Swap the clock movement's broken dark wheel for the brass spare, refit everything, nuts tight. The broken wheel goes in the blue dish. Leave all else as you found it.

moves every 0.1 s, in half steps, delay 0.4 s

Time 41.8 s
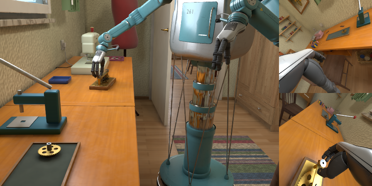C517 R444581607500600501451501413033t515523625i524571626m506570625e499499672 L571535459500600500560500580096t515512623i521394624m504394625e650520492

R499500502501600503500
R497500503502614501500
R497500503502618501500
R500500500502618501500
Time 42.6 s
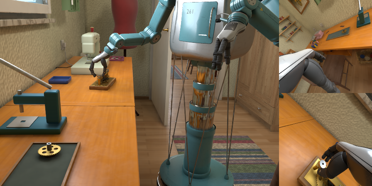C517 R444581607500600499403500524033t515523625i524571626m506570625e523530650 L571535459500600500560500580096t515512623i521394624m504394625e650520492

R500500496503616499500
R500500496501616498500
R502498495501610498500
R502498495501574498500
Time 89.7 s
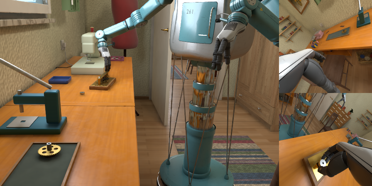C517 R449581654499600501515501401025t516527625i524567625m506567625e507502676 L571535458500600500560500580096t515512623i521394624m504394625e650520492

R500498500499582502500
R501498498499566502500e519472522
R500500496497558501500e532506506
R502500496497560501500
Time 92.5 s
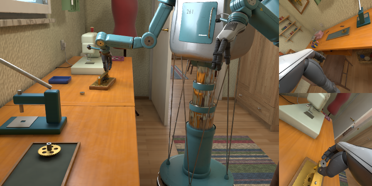C517 R450581654500600501529500596023t515528625i524566625m507566625e516532625 L571535459500600500560500580096t515512623i521394624m504394625e650520492

Rt500511497i499498499m499497498
Rt501516496i499496498m499494497
Rt501516496i499494498m499493497
R500500500500494500500
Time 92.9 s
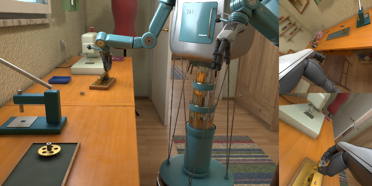C517 R450581654500600501529500596020t515528625i524563626m507564626e516532625 L571535459500600500560500580096t515512623i521394624m504394625e650520492

R499500502500456500500t501510497i499496499m500495498
R499500502500414500500
R501500503500392500500t501511497e593518581
R499500502500388500500t500513497i500495499m500494498
R499500502500386500500t500514496
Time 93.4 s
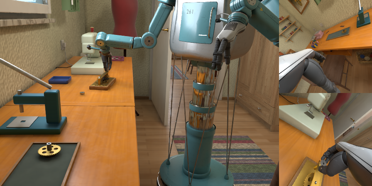C517 R450581653500600500524500597018t515531625i524563625m506564625e519533627 L571535459500600500560500580096t515512623i521394624m504394625e650520492

R499500502500386500500t500515496e567468620
R499500502500386500500
R499500502500386500500i499495498
R500500500498386499500
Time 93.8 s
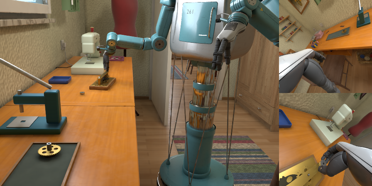C517 R450581654500600501452500588018t516530625i524563625m506563625e537535645 L571535459500600500560500580096t515512623i521394624m504394625e650520492

R500500500498390499500
R499500502497410501500e449386604
R498500499497430501500
R498500499498442499500
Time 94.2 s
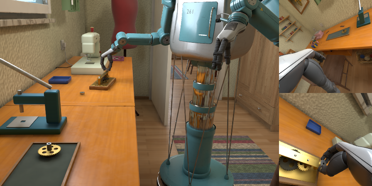C517 R450581654500600501403500525018t516530625i524563625m506563625e543521671 L571535459500600500560500580096t515512623i521394624m504394625e650520492

R498500499498446499500t500512497i499495499e424412534
R499500502501448498500t500514496e444448512
R497500501500450500500e478498495
R497500501500448500500e499536482
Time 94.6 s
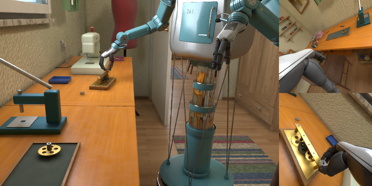C517 R450581654500600501406500466018t515530625i524563625m506563625e531500688 L571535459500600500560500580096t515512623i521394624m504394625e650520492

R498500499498448499500
R498502499498436499500e482546466
R499502497500412500500
R500502496500394500500
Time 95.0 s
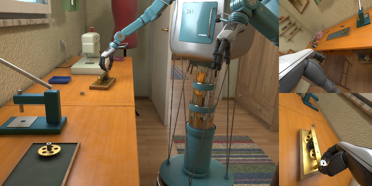C517 R450581654500600501425501434018t515530625i524563625m506563625e524496688 L571535458500600500560500580096t515512623i521394624m504394625e650520492

R499502497501386498500
R499500497499410497500
R501498498499454497500
R501498498501486498500
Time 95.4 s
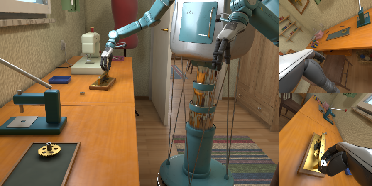C517 R450581654499600501469501405018t515530625i524563625m506563625e515502680 L572535459500600500560500580096t515512623i521394624m504394625e650520492

R501498498
R499496497t500512497
R499494497t500510497i499496499m500495498
Rt500511497
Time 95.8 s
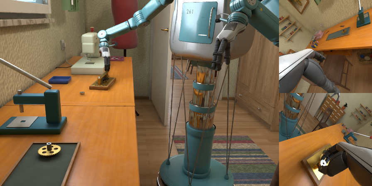C517 R450581654499600500519500402018t515530625i524563625m506563625e505502673 L571535459500600500560500580096t515512623i521394624m504394625e650520492

Rt500512497i499495499
Rt500510497i499496498
hold
hold
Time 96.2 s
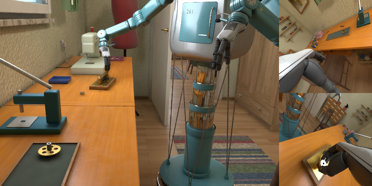C517 R450580654500600501519501402018t515530625i524563625m506563626e504502673 L571535459500600500560500580096t515512623i521394624m504394625e650520492

R501486498i499496499
R499472497500502500500
R489468484500514500500
R474474464500532500500
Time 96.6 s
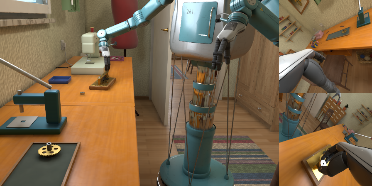C517 R450580654500600501519501402018t515530624i524563625m506563626e504502673 L571535459500600500560500580096t515512623i521394624m504394625e650520492

R454486440500552500500
R441496421500568500500
R433498409499578502500t501512497
R432500406499580502500t501513497i499494499m500494498
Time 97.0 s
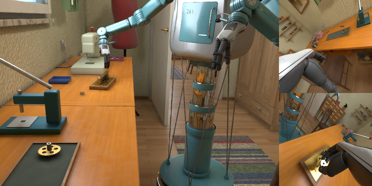C517 R448575651500600501512501401018t515530624i523563625m506564626e506500677 L571535459500600500560500580096t515512623i521394624m504394625e650520492

R431500408499578502500t501514496m500493497
R433500409499578502500i499493498e478522462
R433500409499578502500e479542440
R433504409498578504500e479558414
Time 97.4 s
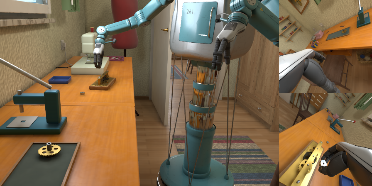C517 R436574635500600501464501407018t515530624i523563625m506564626e506503674 L571535459500600500560500580096t515512623i521394624m504394625e650520492

R436526419498570504500
R447554433501558503500
R470582458501536503500
R489594480
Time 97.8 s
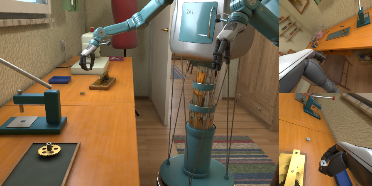C517 R423574616501600501420502439018t515530624i523563625m506564625e501510662 L571535459500600500560500580096t515512623i521394624m504394625e650520492

R501584498502504501500
R502560501
R502538501
R500524500t502512497i499495499m500494498
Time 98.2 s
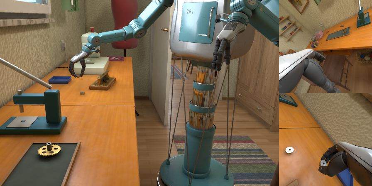C517 R413586604500600499405500470018t515530624i523563625m506564625e498519642 L571535458500600500560500580096t515512623i521394624m504394625e650520492

Rt501510498i499496499m500495498
R500504500
hold
hold
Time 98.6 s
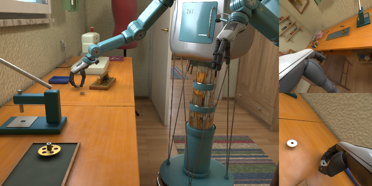C517 R414597604500600500404500471018t515530624i523563625m506564625e497519636 L571535459500600500560500580096t515512623i521394624m504394625e650520492

Rt501508498i500496499m500496499
Rt500503499i500499499m500498499
Rt500499500i500501500m500501500
Rt500499500m500501500
